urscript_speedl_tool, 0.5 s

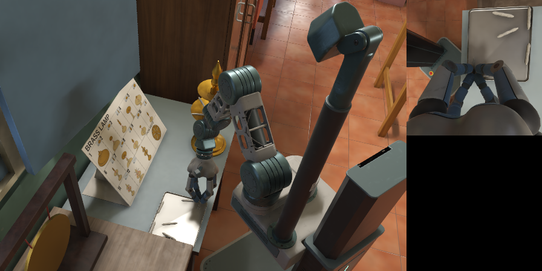R 75 1163 815, -1 89 -46, -51 39 77, 9, tips 0 -17 157, 17 0 158, 0 10 155, -11 0 155. Base. Camera 1217, 5 72 69, 100 -7 0

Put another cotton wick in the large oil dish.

speedl(in_tool([-0.019, 0.011, -0.142, -0.53, -0.04, 1.55]), a=5)
rq_move(255)
set_thumb([0.000, 0.000, 0.000])
set_index([0.000, 0.000, 0.000])
set_middle([0.000, 0.000, 0.000])
set_ring([0.000, 0.000, 0.000])
set_base([0.000, 0.000, 0.000])
